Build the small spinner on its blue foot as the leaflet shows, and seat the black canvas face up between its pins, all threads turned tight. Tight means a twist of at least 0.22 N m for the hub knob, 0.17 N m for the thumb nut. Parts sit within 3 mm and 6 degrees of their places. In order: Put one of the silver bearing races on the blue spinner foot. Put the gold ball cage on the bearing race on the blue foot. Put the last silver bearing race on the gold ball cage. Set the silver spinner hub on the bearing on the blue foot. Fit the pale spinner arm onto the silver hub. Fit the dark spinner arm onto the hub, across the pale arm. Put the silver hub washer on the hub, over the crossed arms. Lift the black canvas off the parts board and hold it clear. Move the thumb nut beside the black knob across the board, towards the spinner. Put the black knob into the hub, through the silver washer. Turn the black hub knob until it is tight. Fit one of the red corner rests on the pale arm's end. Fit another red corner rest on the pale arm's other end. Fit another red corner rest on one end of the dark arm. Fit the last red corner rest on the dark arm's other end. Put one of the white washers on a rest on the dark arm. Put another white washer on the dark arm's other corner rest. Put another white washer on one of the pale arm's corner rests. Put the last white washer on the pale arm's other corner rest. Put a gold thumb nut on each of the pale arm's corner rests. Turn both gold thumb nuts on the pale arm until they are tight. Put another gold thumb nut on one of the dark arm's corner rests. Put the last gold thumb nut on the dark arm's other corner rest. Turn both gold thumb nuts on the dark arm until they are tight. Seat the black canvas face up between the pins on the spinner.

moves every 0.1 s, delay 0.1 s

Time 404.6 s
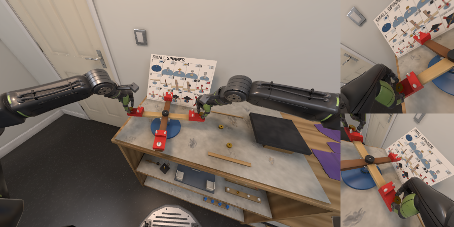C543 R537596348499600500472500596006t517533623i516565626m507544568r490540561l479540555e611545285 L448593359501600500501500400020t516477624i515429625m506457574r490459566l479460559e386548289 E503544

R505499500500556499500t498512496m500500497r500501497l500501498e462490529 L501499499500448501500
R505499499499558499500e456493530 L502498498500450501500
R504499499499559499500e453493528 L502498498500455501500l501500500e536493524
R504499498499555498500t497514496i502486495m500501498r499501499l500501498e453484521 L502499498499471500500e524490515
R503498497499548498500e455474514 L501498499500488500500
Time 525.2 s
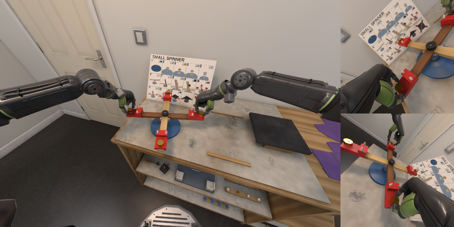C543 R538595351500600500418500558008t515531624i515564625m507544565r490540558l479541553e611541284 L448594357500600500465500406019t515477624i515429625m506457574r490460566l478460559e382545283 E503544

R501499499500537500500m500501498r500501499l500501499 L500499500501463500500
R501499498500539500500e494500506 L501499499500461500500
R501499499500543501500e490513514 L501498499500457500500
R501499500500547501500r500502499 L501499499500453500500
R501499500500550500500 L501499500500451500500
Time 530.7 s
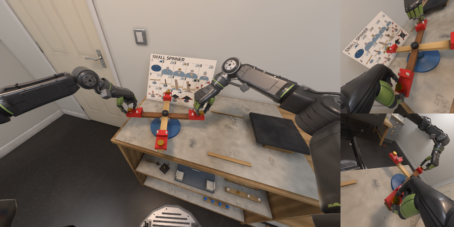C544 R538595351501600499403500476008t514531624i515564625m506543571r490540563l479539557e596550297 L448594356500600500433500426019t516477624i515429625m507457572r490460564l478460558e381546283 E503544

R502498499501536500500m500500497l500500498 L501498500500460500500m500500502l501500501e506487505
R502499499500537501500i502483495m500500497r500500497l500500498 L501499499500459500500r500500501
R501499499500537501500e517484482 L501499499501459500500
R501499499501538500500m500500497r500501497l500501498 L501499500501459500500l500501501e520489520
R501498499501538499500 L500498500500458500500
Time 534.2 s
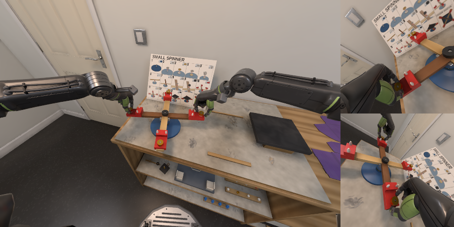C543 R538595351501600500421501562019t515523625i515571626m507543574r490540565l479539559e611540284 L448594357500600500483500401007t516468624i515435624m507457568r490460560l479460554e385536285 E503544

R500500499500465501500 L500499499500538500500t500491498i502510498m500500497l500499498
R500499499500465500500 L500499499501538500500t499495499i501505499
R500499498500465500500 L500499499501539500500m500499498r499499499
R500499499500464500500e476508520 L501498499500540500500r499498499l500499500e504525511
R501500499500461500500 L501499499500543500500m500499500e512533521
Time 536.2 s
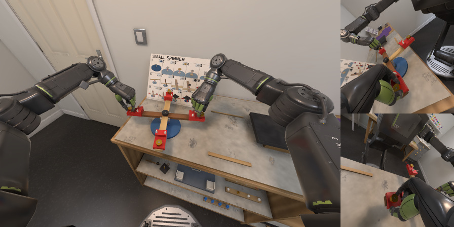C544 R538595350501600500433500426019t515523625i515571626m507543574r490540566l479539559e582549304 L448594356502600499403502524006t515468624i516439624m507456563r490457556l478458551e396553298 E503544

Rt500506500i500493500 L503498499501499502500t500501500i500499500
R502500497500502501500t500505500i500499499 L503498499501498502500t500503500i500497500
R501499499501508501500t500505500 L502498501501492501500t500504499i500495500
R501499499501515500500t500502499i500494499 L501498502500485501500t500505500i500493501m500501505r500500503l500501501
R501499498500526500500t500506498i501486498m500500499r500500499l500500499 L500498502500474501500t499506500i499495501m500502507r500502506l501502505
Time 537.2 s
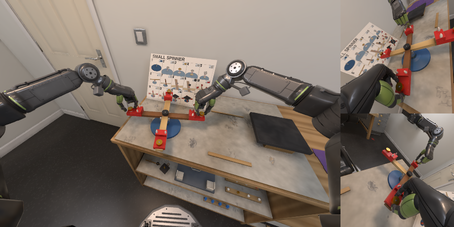C544 R538595349501600500400501499008t514530624i516563626m507544570r490540562l479539556e603548293 L448593358499600500417500445019t515477625i515429626m506457572r490459564l478461557e384550287 E503544

R502499499500540501500m500500497r500500497l500500498 L502498499500460499500r500500502
R502499499500539500500e512476483 L501499499500462500500
R502499499501538500500t502514496m500500497r500501497l500500498 L501500499500462500500
R502499499501537500500 L501498500500462500500
R503499499500537500500m500500497l500501498 L501498500500463500500
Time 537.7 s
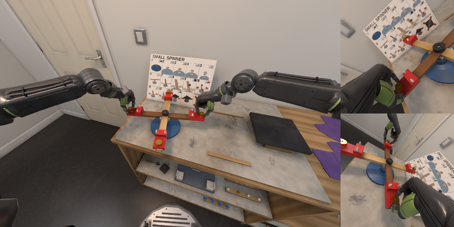C544 R538595349500600500425500566008t516531624i516564626m507544566r491541558l479540553e612538283 L448593358500600500475500403019t515477625i515429626m506456574r490460566l478461559e383545284 E503544

R503499499500537500500m500501498r499501499e495491502 L501499499500464500500
R502499499500539499500e494507509 L501499499500461500500
R502499500500543499500 L501498499500457500500
R502499500500547500500m500501499r500501499l500501499 L501499499500453501500
R502499499501551500500 L501499499500450501500
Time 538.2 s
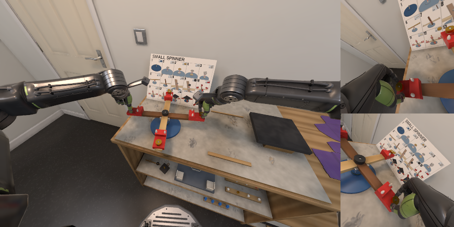C543 R538595349500600499490501600008t517531624i516563626m507545563r490542557l478541551e608535285 L448593359501600501548500412019t515477625i515429626m506456574r490460566l478461559e392542294 E503544

R502499499500550500500 L502500499500451500500e540489525
R502499499500547500500 L502499499500453500500e540478519
R502499498500537499500e468492517 L501497499500463500500e533477512
R502499498500520499500 L501498498500481500500
Rt498516495r500501500 L501498498500494500500
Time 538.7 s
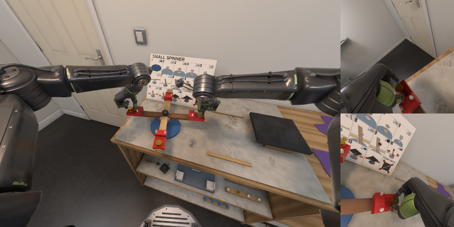C544 R538595348500600500564500577009t517529624i516562625m507546563r490542556l478542550e591531296 L448593358500600501596500472019t515477625i515429626m506456574r490460566l478461559e411535305 E503544

hold
hold
R502499499
R501499499500500500500
hold
hold
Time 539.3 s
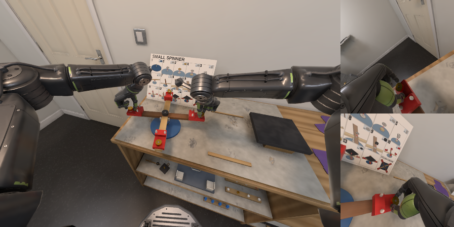C544 R538595349500600500566500575009t516529624i516562625m507545563r490543556l478542550e589530297 L448593358500600501597500474019t515477625i515429626m506456574r490460566l478461559e413535306 E503544

hold
R501499499500500500500
hold
L500499499
hold
Rt500513496i502488496 Lt500494500i500505500
R501499499500499500500t500505499i501495499 L501499499500499500500
R502499499500498500500t500499500i500501500 L501499499500498500500t500494500i500506500e505496501
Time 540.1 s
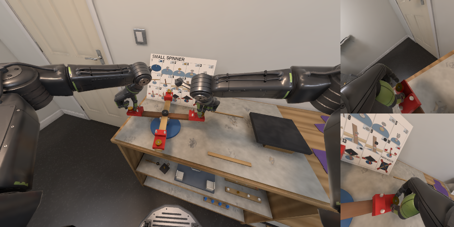C544 R538595349500600500566500575009t516529624i516562625m507545563r490543556l478542550e589530297 L448593358500600501597500474018t515476625i515430626m506456574r490460566l478461559e413535306 E503544

R501499499500493500500t500497500i500503500 Lt500495500i500506500e505493500
R500499498500485500500t499496500i499505500 L501498499500501500500t500500499i500506500
R499499498500474500500t499494500i500507500m500500503r500500503l500499501 L501499499500506500500t500496499i500504499
R499498499500464500500t499496500m500499506r500499504l501498505e529504483 L501499499500513500500t501491497i502510496m500500498r500500498l501499499e493495496
R500498499500455500500t499498500i500503500r500498507l500498504 L501499498500525500500t501485496i502514495m500500497r500500497l501499497
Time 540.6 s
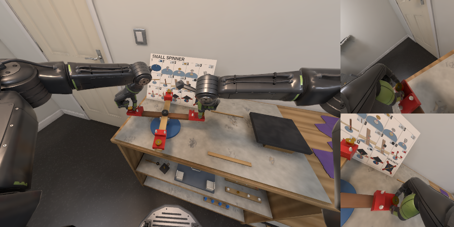C544 R538595349500600500547500588017t516524625i515568626m507545563r490543557l478541551e595531295 L448593358500600501596500472011t515472624i515435626m506456574r490460566l478461559e413533305 E503544

R500499498500451501500m499500506r500499504l501499506e534510476 L501499499500536500500t500491498i501509497m500500497
R500499498500453501500m499500505r500500503 L500499499500541500500i501510497m500500497r500500497l501500497
R500498499501457501500m500499504r500500502l501500504e518505484 L500498499500541500500t501491498m500500497r500500497
R500499500500460500500m500499503l500500502 L500499499500540500500i502512497m500500497l500500498
R500499500500461500500r500500502 L500499499500539499500t501490497m500500497r500500497l500500498
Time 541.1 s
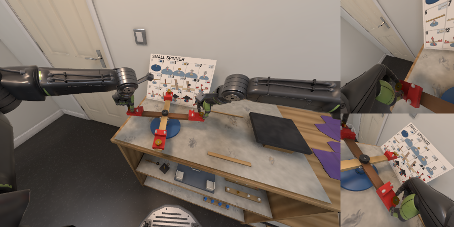C543 R537595348500600500465500594020t515522625i515571626m506544572r490542563l479539558e610535284 L448593359500600501561501421009t515470624i515436625m506456570r490460561l479460555e399532298 E503544

R500499500500463501500r500499501 L500499499500537499500t501489497m500500497l500500498
R501499500500462500500m500500501r500499501e499514505 L500499498500538500500m500500497r500499497l500499498
R501499499501460500500r500499501 L501499498500539500500i502512496m500500497l500499498
R499499499501460500500 L501499499500540500500t501488497i502513496m500500497
R500500499500460500500e483513519 L500499499501540500500m500499498r500499499l500499499
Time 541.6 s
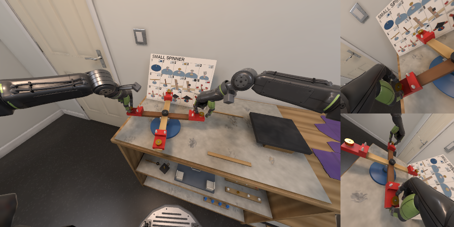C544 R538595349500600500412500547020t515522625i515571626m506543574r490540565l479539559e611542285 L448593358500600500492500400009t515470624i515436625m507456565r490459558l479459552e386538287 E503544

R500500499500460500500 L500499499501540499500i502513496
R500499499500461500500 L500499500500539500500t502487496r500499499
R500499498500461500500 L501499500500539500500t502486496i502514496r499499499
R500499499500461500500 L501498499500540500500t501485496e506525512
R500500499500461500500 L501499498500542500500i502515496e513532520
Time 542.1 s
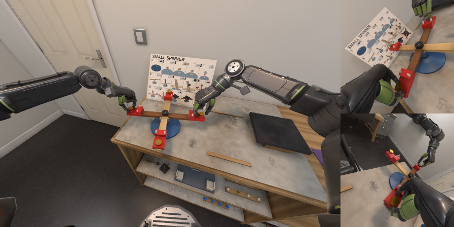C544 R538595349500600500403500475020t515522625i515571626m506543574r490540566l479539559e599549296 L448593359500600500427500432010t515470624i515436625m507455563r490458556l478459551e383544284 E503544

R500499498500460499500 L500500498500548500500i503515495
R501499498500468499500e466497516 L501499498501550500500i503516495
R501499498500485500500 L502498498501546500500
R502499498 L502498498501534500500
L502498498500516500500
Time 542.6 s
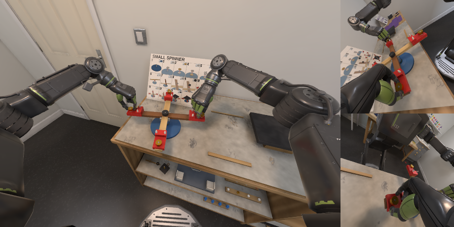C544 R537595348500600500433500426020t515522625i515571626m506543574r490540566l479539559e584549303 L448594358500600500401500510009t515470624i516437625m507455563r490458556l478458551e394553297 E503544

hold
hold
hold
R502499500t500506500i500494500 Lt501492498i501507498
R503499500 L500499499500498501500t500501500i500501500
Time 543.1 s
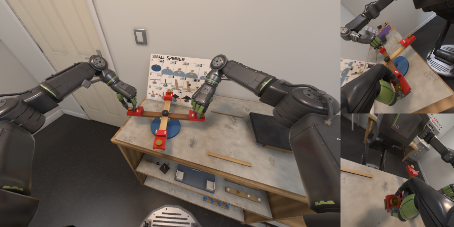C544 R538595348500600500432500426020t515522625i515571626m506543574r490540566l479539559e584549304 L449593358501600500403501524010t515471624i516437625m507455563r490458556l478458551e398554299 E503544

R503499499501501500500t500506500i500494500 L500499499500492501500t500502500i500498500
R502499498501503500500t500505500i500494500 L500499499501484500500t500504500i500496500
R501499498500508500500t500505500i500499500 L500499498501473500500t501506500i500493500m500501503r500501502l500501501
R500499499500514500500t500500499i500497499 L500499498500463500500t500505500i499494500m500501507r501503503l500501504
R500499499500524500500t501506498i501491498m500500499r500500499 L500498499500457500500t500502500m500502507r500501506l500501503
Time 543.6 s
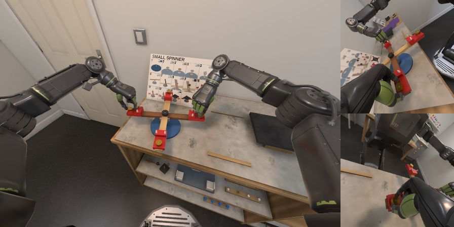C544 R538595349500600500428500430010t515529625i515565626m506543574r490540566l479539559e586549303 L448594358500600501400500500016t515475625i516432626m507455564r490458556l478459551e392554295 E503544

R501499499500533500500t502512496i502485496m500500497r500500497l500500498e529499484 L501498499500454500500m500500506r500501504l501501505e479490477
R502500499500538500500t502517495i502483495l501500497 L502498498500455499500m500500504r500500503l501501504
R502499499500540501500t502517495m500500497r500500497 L501498498501457499500r500500502l501501504
R502499499501542501500m500500497r500500497l501501498e531494477 L501499499500458500500m500500502r500500502
R502499499501542500500m500500497r500500497l500500498 L501499499500458500500r500500502
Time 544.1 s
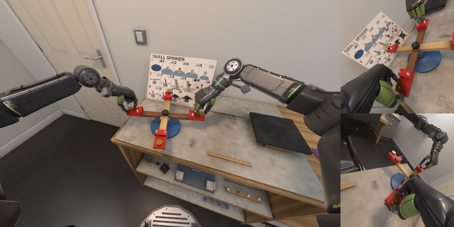C544 R538595349501600499401501484008t514530624i515563626m506544571r490540563l479539557e601548294 L448593358500600501432500427020t515477625i515429626m507457573r490460563l479461558e382549284 E503544

R502499499501541500500m500500497r500500497l500500498e521484478 L502499500500459500500r500500502l500500501e506498509
R502499499500540500500e514478482 L501499500500460500500r500500502
R502499499500539500500i503483494m500500497r500501497l500501498 L500498500501461500500
R502499499501538500500e503474489 L500498499501462500500
R502499499501536500500m500500497l500501498 L501499499500463500500
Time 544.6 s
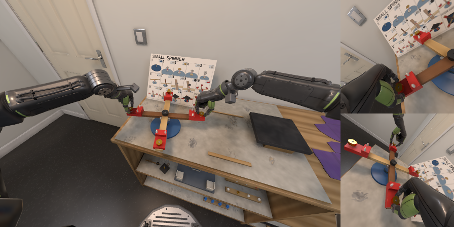C544 R538595349500600499418501557008t515531624i515564626m506544567r491540559l479540554e611539284 L448593358500600501502501400020t515477625i515429626m507457574r490460566l478461560e386547288 E503544

R502499499500536500500m500500497r499501498l500501498e495483499 L501499499500463500500
R502499499500537499500e495501506 L501499499500463500500
R502499499500542499500e492508512 L501499500500459500500
R502499499500546500500m500501499r500502499 L502499499499455500500e536487523
R502499500501549500500 L502499498499455500500e538475519
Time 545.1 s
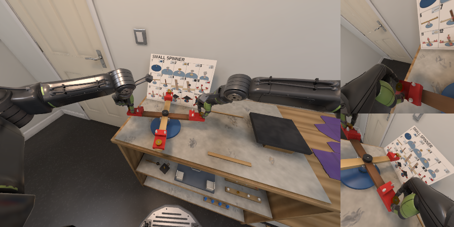C544 R538595349500600499474501597008t516530624i516563626m507544563r490542556l478541551e609534285 L448593358500600501567501426020t515477625i515429626m507457574r490460566l479461560e399546300 E503544

R502498499501551500500 L501498499500459501500e536472514
R501498499500549500500 L500498499501474501500e525480508
R501499499500543499500 L500498499500491500500
R501499498500527499500
L500499499500500500500
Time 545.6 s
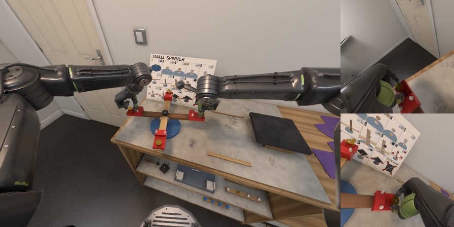C544 R538595349500600500559500581009t517530624i516563625m507545563r490543556l478541551e591530296 L448593358500600501597500474020t515477625i515429626m507457574r490460566l479461560e413535306 E503544

hold
R502499499500500500500
Rt500513496i502487496 Lt500495500i500505500e502497500
Rt500505499i501495499 L501499499t500494500i500506500
R502499499500498500500t500499500i500501500 L502499499500501500500i500506500e502494499
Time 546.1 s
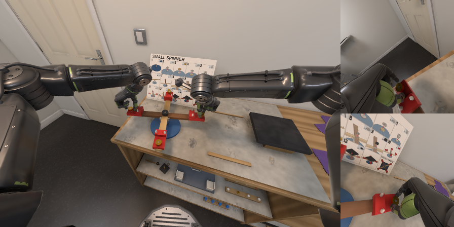C544 R538595349500600500566500576009t516530624i516563625m507545563r490543556l478541551e589530297 L448593358500600501597500474018t515476625i515429626m507457574r490460566l479461560e413534306 E503544

R501499499500492500500t500497500i500503500 L502499499500502500500t500495500i500506500e502493499
R500499498500485500500t500496500i500505500 L501499499500502500500t500495500i500506500e502494499
R500499498500474500500t499494500i499507500m500499505r500499502l501498502 L501499499500507500500t500498499i500504499e497496497
R500498499500464500500t499496500i499505500m500498507r500498506l500498505 L501499499500514500500t501493498i502510497m500500499r500500499l500500499
R500498499500456500500t499498500m500499509r500498504l500498505 L500499499500525500500t501487496i503516495m500500497r500500497l501500497
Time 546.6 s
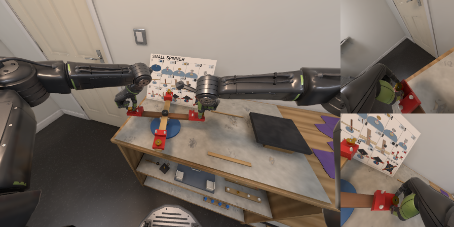C544 R538595348500600500546500589017t516525624i516568626m507544564r490543556l478541551e595530294 L448593358500600501595500469010t515470625i515435626m507457574r490460566l479461560e413531305 E503544

R500499499500451501500r500497504 L501499499500535500500t501485495i503517494
R500499499500453501500m500501504r500499505e527509479 L501499499500540499500t501484495i503517494m500500497r500500497l501499497
R500499499500457500500l501500502e518503484 L501499499500540499500m500500497r500500497l501500497
R500499499500460500500m500500502 L500499499500539500500m500500497l500500498
R500499500500461501500r500500502 L500499499500539500500m500500497r500500497l500500498
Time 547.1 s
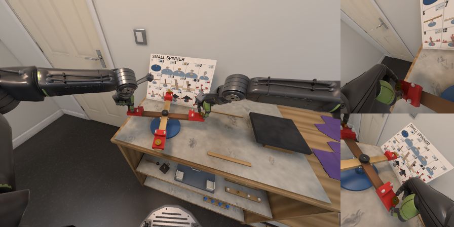C544 R538595349501600500465501594020t515522624i515571626m507544573r490540564l478539557e610535284 L448594359500600500559500419008t515469624i516436626m507456570r490460562l479460556e399532297 E503544

R501499500500462501500r500500501l500500502e504514500 L501499499500538500500
R501499500501462500500e499511504 L501499499500538499500m500500497r500499497l500499498
R500499499501461500500 L501499498500539499500
R499499498500460500500 L500499498500540500500t504485496m500500497r500499498l500499498
R500500499500460500500 L500499499501539500500
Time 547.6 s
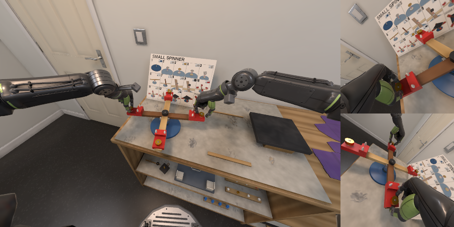C544 R538595349500600500412500548020t515522624i515571626m507543574r490540566l479539559e611542285 L448593359500600500490500400008t514469624i516436625m507456565r490459558l479460553e386537286 E503544

R501500499500460500500e478511522 L501499500501538500500
R500499499500461500500 L501499499500539500500t503484495i501516495m500499499r500499499l500499499
R500499499500461500500 L501499499500539500500e502515506
R501500498500462500500 L501499499500538500500e506525512
R501499498500461500500 L501499499500542500500r499498499
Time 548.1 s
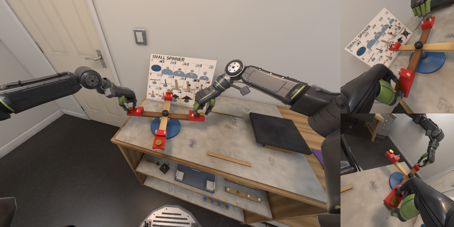C544 R538595349500600500403500476020t515522624i515571626m507543574r490540566l479539559e599548295 L448594359500600500427500432009t516470624i515437625m507456563r490458556l478458551e383544284 E503544

R500499499501461500500 L501499498500546500500
R500500499500468499500 L501499498500548500500
R501499498500484499500 L501499498501545500500
L502498498501535500500
L502498498500518500500
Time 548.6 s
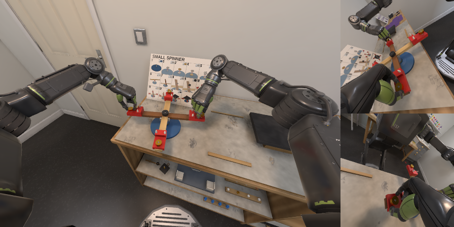C544 R538595348500600500433500426020t515522624i515571626m507543574r490540566l479539559e584550303 L448594358500600500400500508009t516470624i515436625m507455563r490457556l478458551e394552296 E503544

hold
R500499499500500500500
hold
Lt500484495
R502500499t500505500i500494500 Lt500491498i502509498
